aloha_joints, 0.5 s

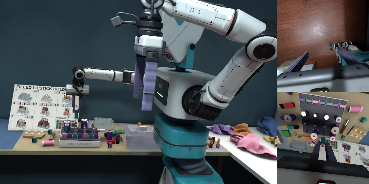R joints 80 62 -77 78 65 -98 -79, 509 -533 950, 2 -34 -94, 100 5 0, 21. L joints 13 136 9 100 140 -102 14, 306 398 1242, 0 0 -100, 0 -100 0, 128. Torso joints 375. Base. Camera 447 1082 1390, -18 -97 -18, -98 17 9
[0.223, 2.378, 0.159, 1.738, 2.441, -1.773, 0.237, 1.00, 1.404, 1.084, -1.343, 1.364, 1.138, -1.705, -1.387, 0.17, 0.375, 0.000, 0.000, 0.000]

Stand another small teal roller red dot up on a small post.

[0.223, 2.378, 0.159, 1.738, 2.441, -1.773, 0.237, 1.00, 1.362, 1.081, -1.352, 1.364, 1.122, -1.658, -1.376, 0.00, 0.375, 0.000, 0.000, 0.000]
